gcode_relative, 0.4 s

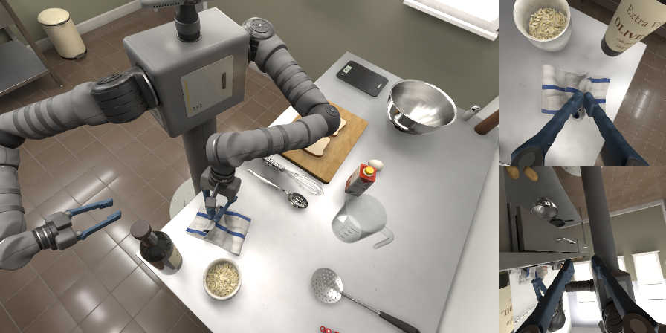R 150 -425 14, -4 92 -38, -100 -4 0, 38. L 386 -193 76, 15 -29 -95, -89 -45 0, 2. Camera 630 -335 815, -36 39 -85, 64 76 8

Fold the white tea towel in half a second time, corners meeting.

T1 G91 G1 X0.1 Y0.0 Z0.0
T2 G91 G1 X-29.1 Y-16.5 Z-19.9 A0.0 B0.0 C0.0 S0.0
